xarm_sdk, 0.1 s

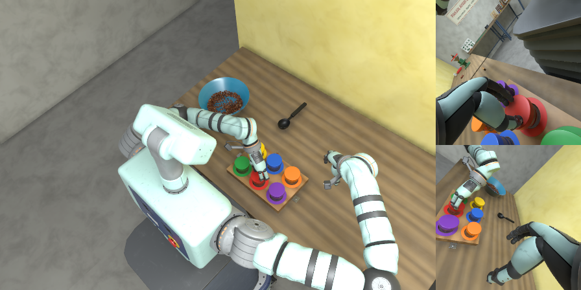R 417 -238 256, -1 0 -100, 57 82 0, 68, tips 13 -1 105, 18 80 105, 3 80 105. L 323 -8 85, 0 0 -100, 26 97 0, 29, tips 13 -17 104, 18 -58 105, 3 -59 105. Base. Camera -124 -466 1292, 30 46 -83, 70 -70 -13
right.set_servo_cartesian([416.7, -238.3, 255.5, -179.9, -0.3, 145.0])
right.set_gripper_position(715)
right.move_thumb(12.9, -0.9, 104.6)
right.move_index(17.5, 79.5, 105.4)
right.move_middle(3.2, 79.5, 105.1)
left.set_servo_cartesian([322.7, -8.2, 84.8, 179.9, 0.0, 165.0])
left.set_gripper_position(304)
left.move_thumb(12.7, -17.2, 104.1)
left.move_index(17.7, -57.6, 104.6)
left.move_middle(3.3, -59.5, 104.6)
base.move(0.0, 0.0, 0.0)

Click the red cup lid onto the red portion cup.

right.set_servo_cartesian([417.3, -238.4, 254.7, -179.8, -0.4, 144.9])
right.set_gripper_position(712)
right.move_index(17.5, 79.9, 105.3)
right.move_middle(3.2, 79.7, 105.1)
left.set_servo_cartesian([322.3, -7.3, 70.1, 179.9, -0.1, 164.9])
left.set_gripper_position(299)
left.move_thumb(13.3, -18.5, 104.7)
left.move_index(17.8, -59.7, 105.2)
left.move_middle(3.3, -60.4, 105.0)
base.move(0.0, -0.1, 0.0)
